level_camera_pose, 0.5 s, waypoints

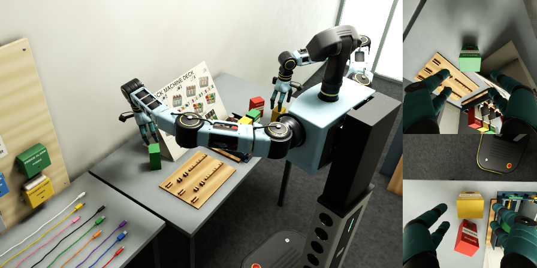R 377 1015 1489, 0 100 0, -57 0 -82, 76, tips 18 -46 131, 19 46 131, -19 46 131, -19 -46 131. L -195 972 1202, 22 97 4, -19 0 98, 68, tips 19 42 131, 19 -42 131, -19 -41 131, -19 42 131. Base. Camera 1948, 0 63 78, 100 -1 0
R594754622500600500443500418076t500500500i500500500m500500500r500500500 L451743551522597504481500598068t500500500i500500500m500500500r500500500 B500500500

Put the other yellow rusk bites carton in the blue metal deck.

L450754550521598504481500598068
